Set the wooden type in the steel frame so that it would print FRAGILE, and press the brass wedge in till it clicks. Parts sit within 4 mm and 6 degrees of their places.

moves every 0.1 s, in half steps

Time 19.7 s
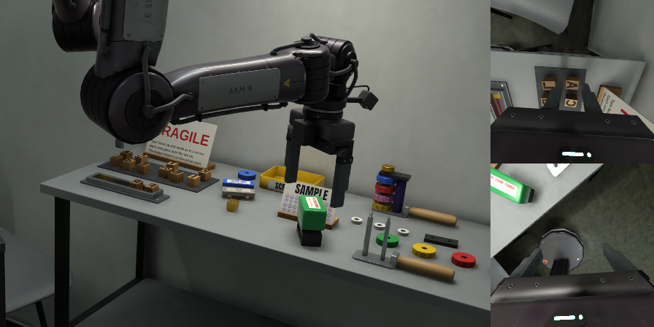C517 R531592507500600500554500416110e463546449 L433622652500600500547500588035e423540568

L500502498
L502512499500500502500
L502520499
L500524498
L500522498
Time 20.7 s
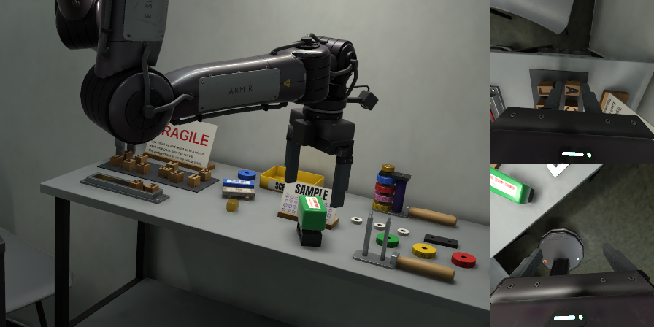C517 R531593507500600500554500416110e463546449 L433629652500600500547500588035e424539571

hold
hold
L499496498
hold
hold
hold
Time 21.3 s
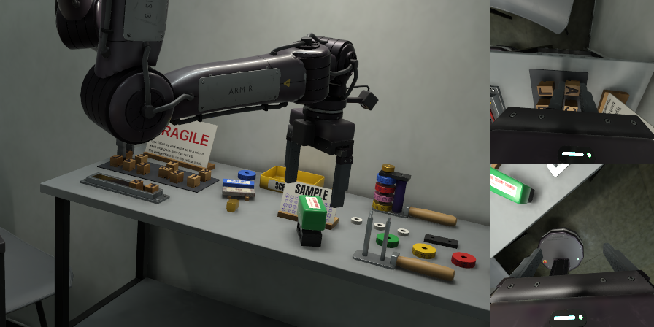C517 R531593507500600500554500416110e463546449 L433629652499600500547500588025e424539571

Le492502500
Le479506495
Le472508496
L499498498e474506498
Le473504500
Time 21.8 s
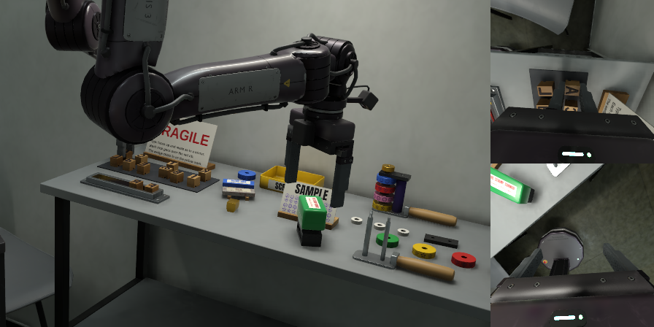C517 R531592507500600500554500416110e463546449 L433629652499600500547500588025e418541569

Le475502502
L500474498
L501446496
L503448478
L507470452
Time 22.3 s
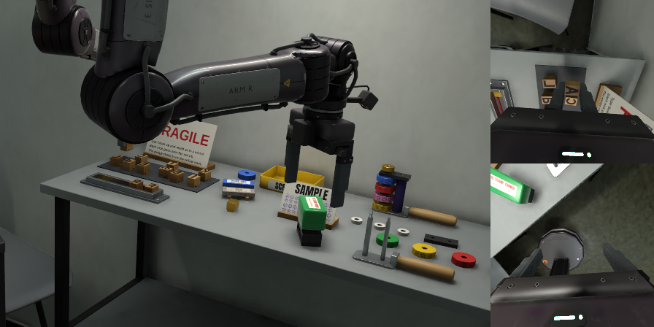C517 R531593507500600500554500416110e463546450 L433621651500600500547500588025e414543565

L511486429
L512492414500498500500
L514496407
L514498405
L514500405
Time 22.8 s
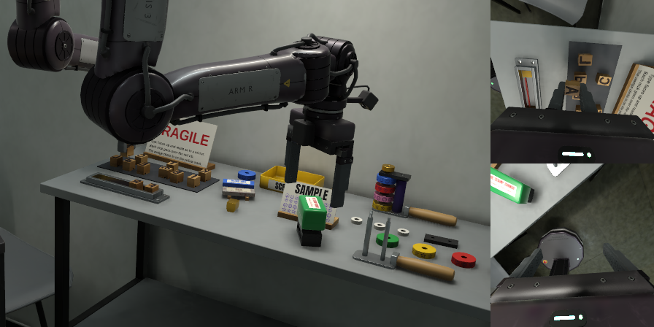C517 R531593507500600500554500416110e463546450 L437619628500600501546500589025e409547544

L514500407500498500500e465496430
L514502407e462492436
L512506406e465490440
L510508420
L508508440
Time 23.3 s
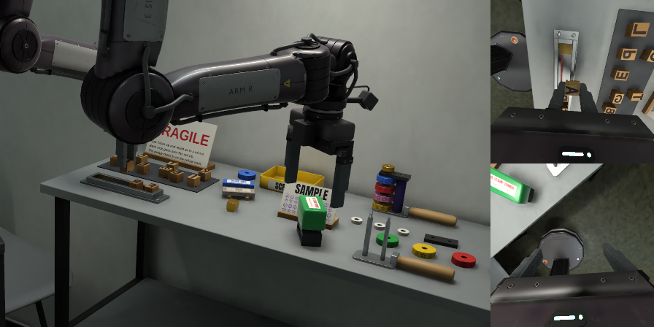C517 R531593507500600500554500416110e463546450 L441620604499600501545500589025e400544526

L506506466
L501502488
hold
hold
hold
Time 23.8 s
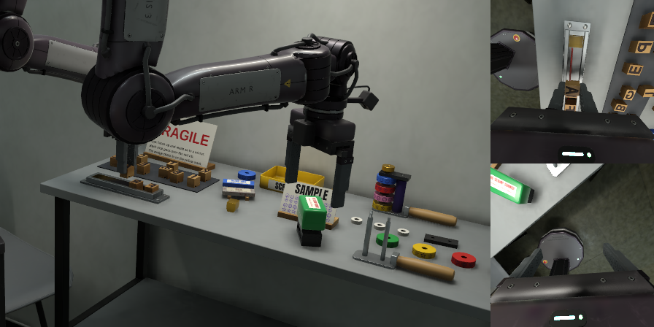C517 R531593507500600500554500416110e463546450 L442621600499600500545500589025e398544524

hold
L502502499
L502506499499498498500
L502512499
L500516498500500500500e496502507
L498518500
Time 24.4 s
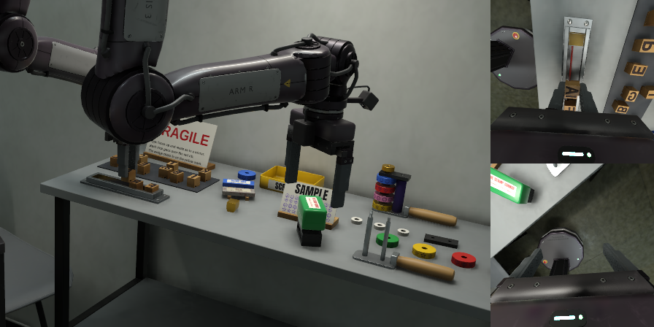C517 R531593507500600500554500416110e463546450 L442623600500600500545500590025e399544524

L499520498
L508516494
L517512490
L519506488
L519502488
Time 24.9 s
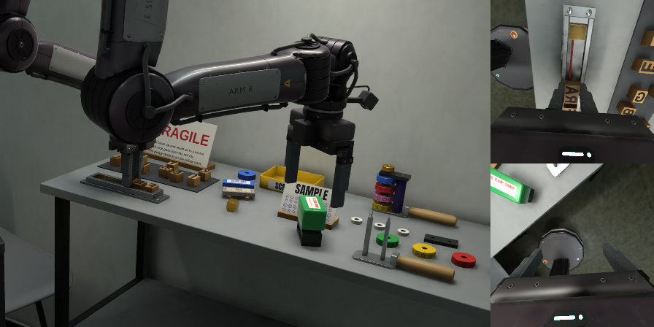C517 R531593507500600500554500416110e463546450 L445628598500600500545500589025e400544525

L512502491
L507502496
hold
L502500499
hold
